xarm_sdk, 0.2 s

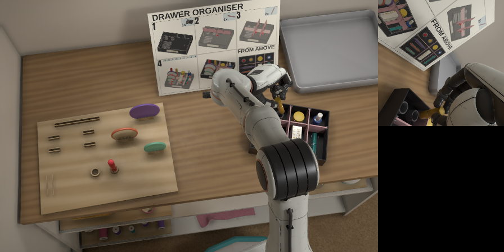R 561 -260 110, -41 -42 -81, 71 -70 1, 9, tips 23 54 173, 31 84 174, 6 84 175, -14 57 94, -30 56 85. Base. Camera 55 246 1391, 38 -15 -91, -39 -92 -1
arm.set_servo_cartesian([561.4, -260.3, 110.5, 179.6, 35.7, 45.1])
arm.set_gripper_position(55)
arm.move_thumb(22.6, 54.1, 173.4)
arm.move_index(31.1, 84.5, 174.4)
arm.move_middle(5.6, 84.1, 174.7)
arm.move_ring(-14.2, 57.2, 93.9)
arm.move_little(-30.0, 55.5, 84.6)
base.move(0.0, 0.0, 0.0)

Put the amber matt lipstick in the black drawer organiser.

arm.set_servo_cartesian([560.4, -259.4, 104.6, 180.2, 36.0, 45.0])
arm.set_gripper_position(0)
arm.move_thumb(23.5, 62.8, 170.7)
arm.move_index(30.5, 79.7, 172.7)
arm.move_middle(5.9, 80.1, 173.0)
arm.move_ring(-14.5, 56.9, 94.0)
arm.move_little(-29.5, 55.5, 84.6)
base.move(0.2, -0.2, 0.0)
